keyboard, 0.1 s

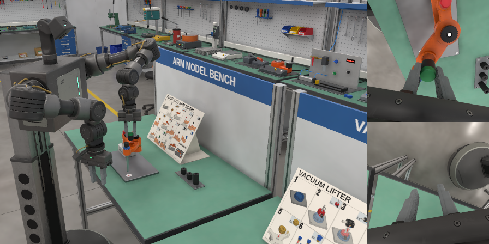R -328 710 1225, 0 100 0, -92 0 40, 36. L -262 698 1645, 0 99 -10, 100 0 7, 27. Base. Camera 907, 0 36 93, 100 0 0

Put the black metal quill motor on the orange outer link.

L> f7 w1 x26
